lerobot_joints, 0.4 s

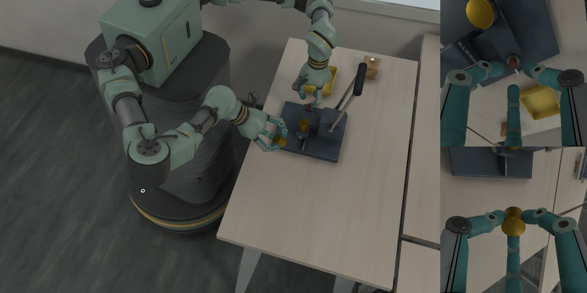R joints 102 43 -109 136 -156 72 -78, 491 -96 145, 60 34 -73, 80 -34 50, 24, tips 0 -20 146, 17 10 146, -18 10 146. L joints 85 27 -76 96 -139 127 -145, 512 115 128, 0 0 -100, -98 -22 0, 30, tips 0 23 146, 20 -12 146, -20 -12 146. Torso joints 260. Base. Camera 747 -793 1163, -32 48 -82, 87 49 -5
{"right_j1.pos": 101.7, "right_j2.pos": 43.3, "right_j3.pos": -108.6, "right_j4.pos": 135.9, "right_j5.pos": -155.7, "right_j6.pos": 72.0, "right_j7.pos": -77.7, "right_grip.pos": 17, "right_thumb_x.pos": 0.0, "right_thumb_y.pos": -19.9, "right_thumb_z.pos": 145.8, "right_index_x.pos": 17.2, "right_index_y.pos": 9.7, "right_index_z.pos": 146.0, "right_middle_x.pos": -18.2, "right_middle_y.pos": 10.2, "right_middle_z.pos": 146.5, "left_j1.pos": 84.8, "left_j2.pos": 27.0, "left_j3.pos": -76.2, "left_j4.pos": 96.0, "left_j5.pos": -139.0, "left_j6.pos": 127.4, "left_j7.pos": -144.9, "left_grip.pos": 21, "left_thumb_x.pos": 0.0, "left_thumb_y.pos": 23.0, "left_thumb_z.pos": 146.4, "left_index_x.pos": 19.9, "left_index_y.pos": -11.6, "left_index_z.pos": 146.4, "left_middle_x.pos": -19.6, "left_middle_y.pos": -11.6, "left_middle_z.pos": 146.4, "t1.pos": 259.9, "forward.pos": 0.0, "left.pos": 0.0, "turn_left.pos": 0.0}

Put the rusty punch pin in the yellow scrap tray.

{"right_j1.pos": 101.7, "right_j2.pos": 43.3, "right_j3.pos": -108.5, "right_j4.pos": 136.0, "right_j5.pos": -155.7, "right_j6.pos": 72.1, "right_j7.pos": -77.7, "right_grip.pos": 7, "right_thumb_x.pos": 0.0, "right_thumb_y.pos": 1.8, "right_thumb_z.pos": 133.9, "right_index_x.pos": -10.6, "right_index_y.pos": -6.2, "right_index_z.pos": 126.3, "right_middle_x.pos": 9.8, "right_middle_y.pos": -5.7, "right_middle_z.pos": 127.6, "left_j1.pos": 83.5, "left_j2.pos": 27.1, "left_j3.pos": -76.4, "left_j4.pos": 96.1, "left_j5.pos": -139.5, "left_j6.pos": 126.3, "left_j7.pos": -144.3, "left_grip.pos": 15, "left_thumb_x.pos": 0.0, "left_thumb_y.pos": 20.0, "left_thumb_z.pos": 146.0, "left_index_x.pos": 16.4, "left_index_y.pos": -9.6, "left_index_z.pos": 145.4, "left_middle_x.pos": -17.2, "left_middle_y.pos": -10.2, "left_middle_z.pos": 145.5, "t1.pos": 259.9, "forward.pos": 0.0, "left.pos": 0.0, "turn_left.pos": 0.0}
